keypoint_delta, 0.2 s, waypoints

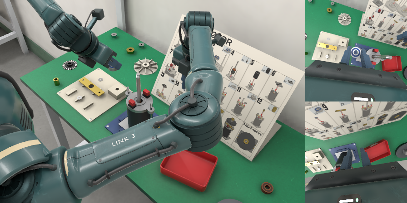R 109 606 630, -1 100 -1, 71 0 -70, 26. L -116 558 685, 39 81 43, 75 -1 -66, 29. Base. Camera 1587, 0 73 69, 100 0 0

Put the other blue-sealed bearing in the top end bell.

L525477452500500500508500496 B500500500
